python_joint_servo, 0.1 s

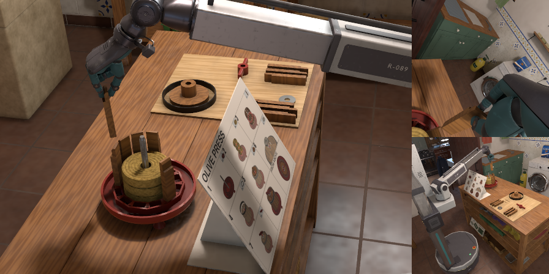R joints -12 104 277 3 -67 -17, 870 199 339, 6 -12 -99, 89 45 0, 0, tips 16 42 121, 16 62 122, 7 33 71, -8 29 64, -17 31 57. Torso joints 712. Base. Camera 286 1400 1137, 23 -78 -58, -97 -25 -5
arm.servo_j([-0.217, 1.820, 0.277, 0.053, -1.163, -0.303])
arm.gripper.move(0.000)
arm.move_thumb(0.016, 0.042, 0.121)
arm.move_index(0.016, 0.062, 0.122)
arm.move_middle(0.007, 0.033, 0.071)
arm.move_ring(-0.008, 0.029, 0.064)
arm.move_little(-0.017, 0.031, 0.057)
torso.move(0.712)
base.move(0.000, 0.000, 0.000)

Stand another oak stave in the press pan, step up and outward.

arm.servo_j([-0.240, 1.755, 0.281, 0.091, -1.092, -0.341])
arm.move_thumb(0.017, 0.050, 0.118)
arm.move_index(0.017, 0.054, 0.121)
arm.move_ring(-0.009, 0.029, 0.064)
arm.move_little(-0.016, 0.031, 0.057)
